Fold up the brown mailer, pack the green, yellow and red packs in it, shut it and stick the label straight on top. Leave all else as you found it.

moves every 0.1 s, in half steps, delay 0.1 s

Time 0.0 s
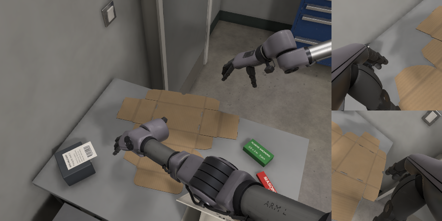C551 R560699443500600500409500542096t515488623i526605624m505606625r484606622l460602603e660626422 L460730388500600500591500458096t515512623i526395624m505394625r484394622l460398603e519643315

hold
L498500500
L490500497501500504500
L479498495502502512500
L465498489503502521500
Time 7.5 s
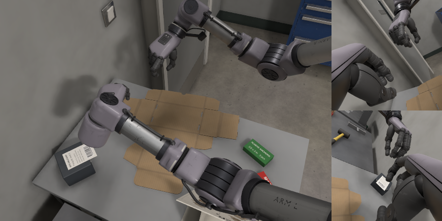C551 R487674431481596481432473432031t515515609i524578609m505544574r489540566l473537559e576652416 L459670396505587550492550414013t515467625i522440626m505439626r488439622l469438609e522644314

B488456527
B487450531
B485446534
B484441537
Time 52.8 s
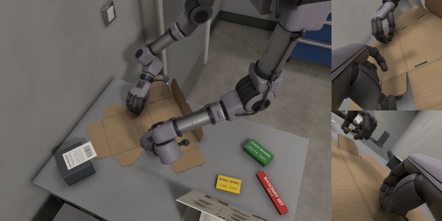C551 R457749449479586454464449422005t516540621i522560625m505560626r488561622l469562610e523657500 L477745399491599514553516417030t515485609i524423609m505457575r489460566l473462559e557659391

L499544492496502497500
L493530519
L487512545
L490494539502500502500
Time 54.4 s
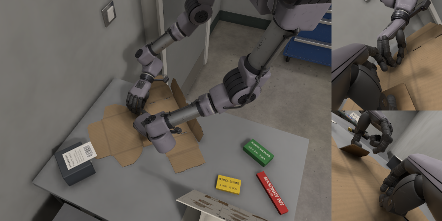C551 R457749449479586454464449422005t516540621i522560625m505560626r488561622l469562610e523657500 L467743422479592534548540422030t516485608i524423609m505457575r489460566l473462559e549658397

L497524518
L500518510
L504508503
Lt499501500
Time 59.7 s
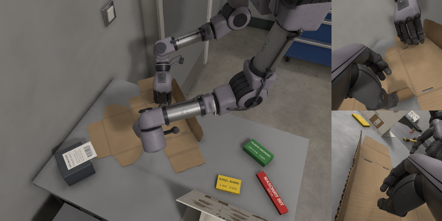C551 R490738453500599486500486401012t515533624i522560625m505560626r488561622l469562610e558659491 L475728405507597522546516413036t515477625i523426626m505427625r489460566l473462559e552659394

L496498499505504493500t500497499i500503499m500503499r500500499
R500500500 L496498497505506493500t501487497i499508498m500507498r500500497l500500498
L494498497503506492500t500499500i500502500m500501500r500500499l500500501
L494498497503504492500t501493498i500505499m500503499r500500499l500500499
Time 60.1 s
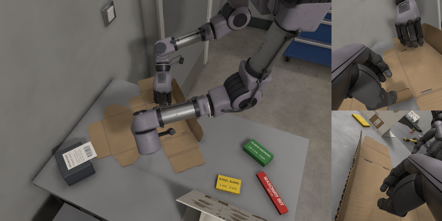C551 R490738452500599486500486401012t515533624i522560625m505560626r488561622l469562610e558659491 L474727405513596524543517412023t515470623i522432624m505433624r489460565l473462558e548658392

L494498497503504492500t500506501i500498501m500497501r500500502l500500501
L496500497503504492500
L494500497503504494500
L497502495503504492500
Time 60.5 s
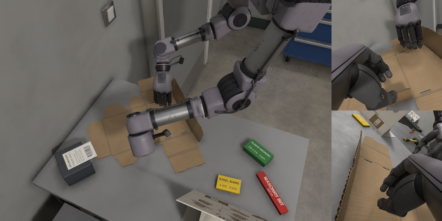C551 R490738453500599486500486401012t515533624i522560625m505560626r488561622l469562610e558659491 L473727404519595526542516411028t515474624i522431625m505431625r489460566l473462559e543656391

L495502495503506492500
L494508497503506492500
L496512497503504494500
L498510498
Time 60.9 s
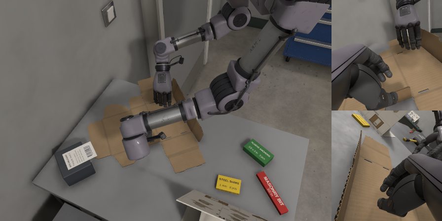C551 R490738453500599486500486401012t515533624i522560625m505560626r488561622l469562610e558659491 L473728404525593528539516409029t515475624i522431625m505431625r489460566l473462559e537654388

hold
hold
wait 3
L500498500
hold
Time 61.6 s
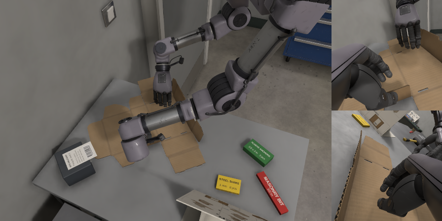C551 R490738453500599486500486401012t515533624i522560625m505560626r488561622l469562610e558659491 L472729403525593528539516409029t515475624i522431625m505431625r489460566l473462559e535653388

hold
hold
L509524507t500498500i500504500m500503500
L516550517t500497500i500502500m500501500
L519562521t501485497i499508498m500507498r500500498l500500498
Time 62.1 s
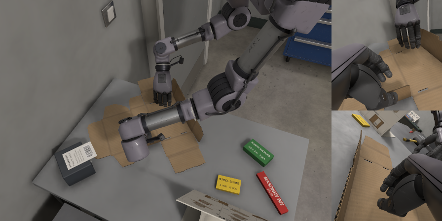C551 R490738452500599486500486401012t515533624i522560625m505560626r488561622l469562610e558659491 L473730404525593528539516409029t515475624i522431625m505431625r489460566l473462559e535653388

L516554517t500499500i500501500m500502500r500500499l500500501
L511536510t500496499i500504499m500503499l500499500
Lt501488496i499508498m500507498r500500498l500500499
Lt500501500i500501500m500500501r500500501l500501500
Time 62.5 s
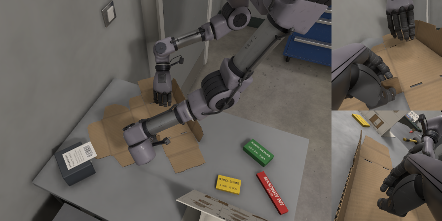C551 R490738453500599486500486401012t515533624i522560625m505560626r488561622l469562610e558659491 L476741407526592528539517409018t516469623i522436625m505435624r489460565l473462559e530651388

Lt500494499i500502500m500503500r500500499l500500499
Lt499508503i500497502m500498502r500500502l500500501
Lt499502502i500502501m500503501
Lt499502502m500503501
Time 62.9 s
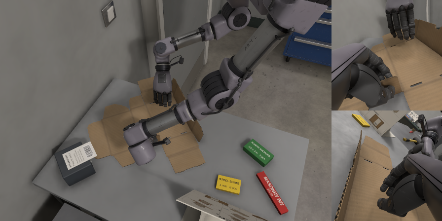C551 R490738453500599486500486401012t515533624i522560625m505560626r488561622l469562610e558659491 L476741407525593528539517409010t516464622i522439625m505438624r489460565l473462558e530651388

Lt500498501i500505500m500505500
Lt500496501i500505500m500505500
Lt500496500i500505500m500505500
Lt500495500i499505500m500505500
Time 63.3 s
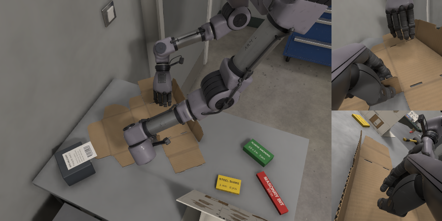C551 R490738453500599486500486401012t515533624i522560625m505560626r488561622l469562610e558659491 L476741407525593528539516409007t515465624i521443625m505443625r489460566l473462559e530651388

Lt500494500i500505500m500505500
Lt500497500i500503500m500501500
Lt502484494i499508497m500507496r500500498l500500499
Lt504471485i499514493m500514491r500500497l500500497
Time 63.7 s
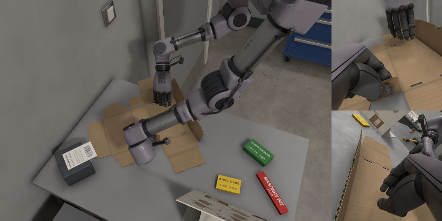C551 R490738453500599486500486401012t515533624i522560625m505560626r488561622l469562610e558659491 L476741407525593528539517409000t515462625i521447626m505446626r489460566l473462559e530651388

Lt505463478i499519489m500518488
Lt506465479r500500497
L500500500t506464480i498520490m500519489r500500497l500500498
L506500499l500500498
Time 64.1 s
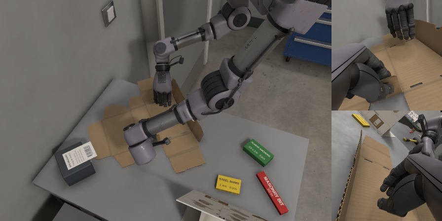C551 R490738453500599486500486401012t515533624i522560625m505560626r488561622l469562610e558659491 L476741407525593528539517409000t514459623i521448625m505447625r489460563l473462556e530651388

R500506500 L514500498t506465481r500500497l500500498
R500534500 L519500497l500499498
R500560502500498500500 L517500496
R500556502 Lm500518489r500499497l500499498
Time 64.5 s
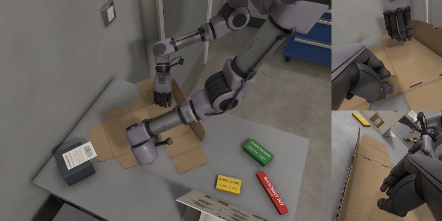C551 R490741452500599486500486401012t515533624i522560625m505560626r488561622l469562610e557659491 L479741407525593528539516409000t514459624i521448625m505448625r489460559l473462554e534653388

R500536502
R500522500
R500520500 Lr500499499l500499499
R503520496t498498501
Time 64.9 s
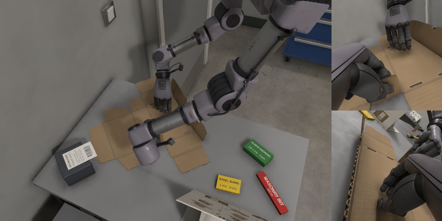C551 R489749453500599486500486401010t517535624i522560625m505560626r488561622l469562610e551659492 L480741407525593528539517409000t515459624i521447625m505448625r488459557l473461552e535653388

L502500498
Rt496494502
Rt495493502
L502500498500498500500
Rt494492502 L506498501497496508500
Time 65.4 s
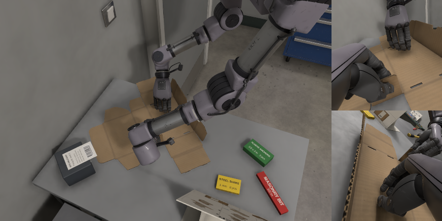C551 R489749454501599487500487401009t518537623i522560625m505560626r488561622l469562610e551660491 L480741407525593528539517409000t515459624i521447625m505448625r488458556l472460551e535654388

R505518493498500502500 L512496504493494517500
Rt493491503 L515494506491492521500
R505518495 L515496506490492523500
Rt493491503 L517496509490494527500
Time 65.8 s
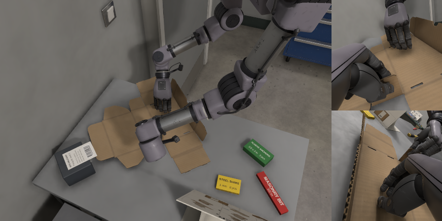C551 R489749453501599487500487401009t517536623i522560625m505560626r488561622l469562610e551660491 L481741408515596525541517410000t514459624i521448625m505448625r488458556l472460551e545657392

Rt493490502 L519498509488498528500
Rt492489502 L523498512487500530500
L523500510487500530500
Rt492489502 L525502510487500530500
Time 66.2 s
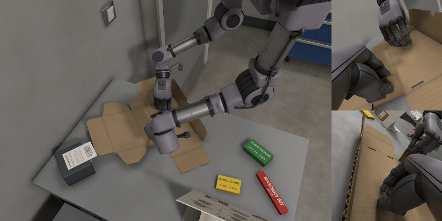C551 R489749453501599487500487401010t517536624i522560625m505560626r488561622l469562610e552660491 L483740409494599516540517410000t514459623i521448625m505448625r488458556l472460551e560659398

Rt492488502 L525504510487500530500
Rt491488502 L527504510487500530500
Rt491487502 L527506510487500530500
L527508510485500530500
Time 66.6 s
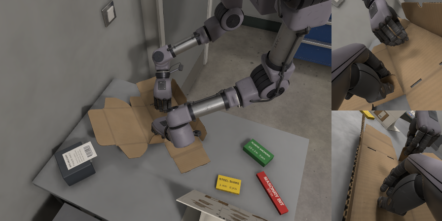C551 R489749453501599487500487401010t516535624i522560625m505560626r488561622l469562610e552659491 L485740410473596507536517408000t514459623i521448625m505447625r488458556l472460551e572659404

L525510510485502530500
Rt491487501 L525512510487502530500t508465481i498521490r500499500l500499499
Rt490486501 L524516512487500532500
L528522514487500532500
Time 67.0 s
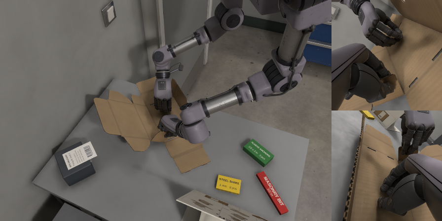C551 R489749453501599487500487401011t516535624i522560625m505560626r488561622l469562610e552659491 L488740412452588498532515407000t514459623i521447625m505447625r488458556l472460551e581657408

L530528517487502530500
Rt491486502 L528532516491500521500
L522536517t507466481i498523488
L516536517
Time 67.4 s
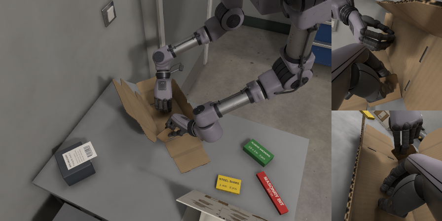C551 R490749453501599487500487401012t515534624i522560625m505560626r488561622l469562610e552659491 L492743415435575490529514405000t514459623i521447626m505448625r488457556l472459551e588655409

L510536516t506465480i498521489
L504536511
L503540507
Rt492487503 L502538502
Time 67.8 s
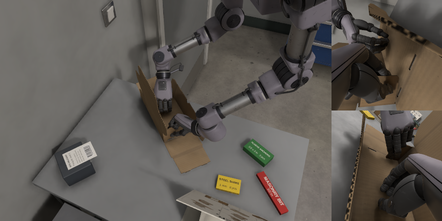C551 R490749453501599487500487401012t514534624i522560625m505560626r488561622l469562610e552659491 L494747417433573489530513405000t512460624i521446626m505449624r488456555l472459551e588655410

hold
R500500500500500500500 L498500500500500500500
Rt493486502
hold
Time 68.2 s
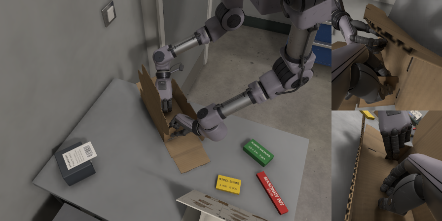C551 R490748453501599488500488401013t512532625i522560625m505560626r488561622l469562610e553660491 L495747417431571487531512406000t512460623i521447625m505449624r488457555l472459551e589655410

Rt499493500
Rt500496500
R499506504t501497500
Rt502499500 L500508502
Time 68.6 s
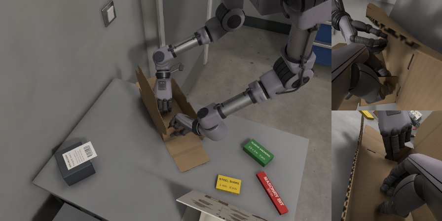C551 R489748452501599488500488401019t509527626i522560625m505560626r488561622l469562610e553660490 L494747417431572488530513406000t512460623i521447625m505449624r488457556l472459551e588655410

Rt503500500 L499516504
Rt503501500 L501524504
Rt504502500 L501528504
Rt504502500 L500530502
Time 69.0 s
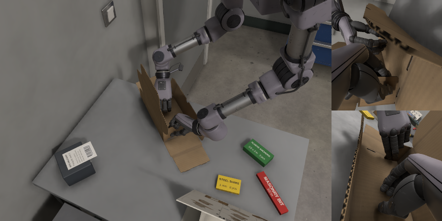C551 R489748453500599488500488401018t511528625i522560625m505560626r488561622l469562610e552659491 L495748418431571488530513406000t511460623i521447625m505449624r488456555l472459551e588655410

Rt505503499 L500530502
Rt505505499
hold
Rt503504499
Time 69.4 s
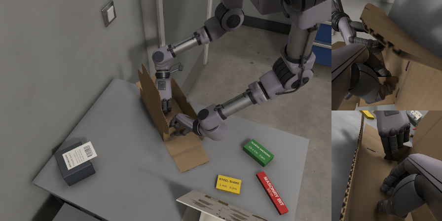C551 R489748453500599488500488401015t515530625i522560625m505560626r488561622l469562610e552659491 L494748418430570487531513406000t511461623i521447625m505450624r488456555l472459551e588655409

R504490503t502499500i500504500m500504500r500504500l499503500
R503458505t502495500i501507500m500507500r499507500l499506500
R503428509t499490500i501510500m500510499r499509500l498508500
R500416510t498488500i501511500m500511500r499510500l498509500
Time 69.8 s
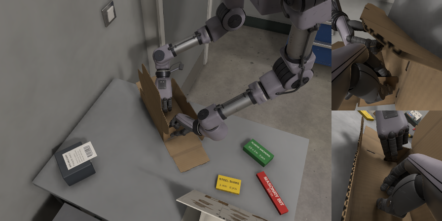C551 R490745453501599487500487401018t517531624i522564625m505564626r488564622l468565610e554659491 L494748418430570487531513406000t511461623i521447625m505450624r488456555l472459551e588655410

R500416510t498488500i501511500m500511500r499511500l498511500
R500418510t498488500i501511500m500511500r499512500l498511500
R506424515496496497500t499500500i500499500m500499500r500500499l500500499
R515442533488486496500t499500500i500499500m500499500r500500499l500500499
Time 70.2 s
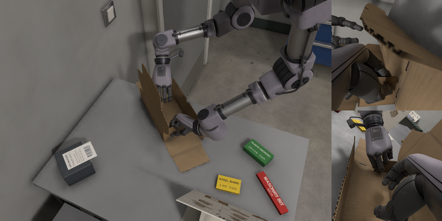C551 R490728455500599487500487401045t515517624i523577625m505577625r487577622l466578610e562658491 L494748418430570487531513406000t511461623i521447625m505450624r488456555l472459551e588655410

R527462549481480493500t500498500i500501500m500502500r500501500l500502500
R534478556475476490500t500492500i501508500m500508500r499508500l498508500
R536488554473476490500t500490500i501511500m500511500r499510500l498509500
R535494560471478490500t500489500i501511500m500511500r499511500l498510499
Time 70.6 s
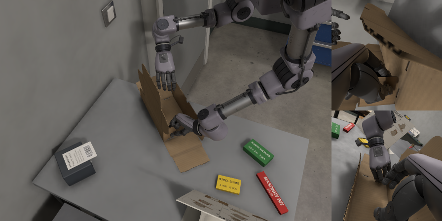C551 R495719462506597476511476404050t515514624i523579625m505580625r486580622l465580609e563658506 L494748418430570487531513406000t511461623i521447625m505450624r488456555l472459551e588655410

R532500568467482489500t500489500i501511500m500511500r499511500l498510498
R523506576465488491500t500488500i501511500m500511500r499511500l498509497
R510516582465496493500t500488500i501509500m500511500r499510500l498508497
R495532584466502497500t500489499i501510500m500511500r499509500l498508497
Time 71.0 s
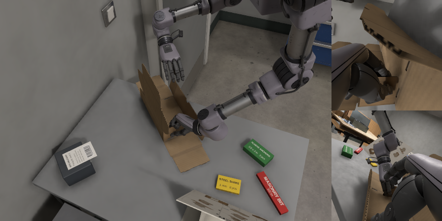C551 R502718474517589457521454414078t515501624i525593626m505593626r485594622l462593608e557654528 L494748418430570487531513406000t511461623i521447625m505450624r488456555l472459551e588655410

R487550573468506499500t501491498i501508499m500509499r499507500l499507497
R485568534476508500500i501506499m500506500r499506500
R491572505484506502500m500503500r500504500
R499544494492502501500t500499500
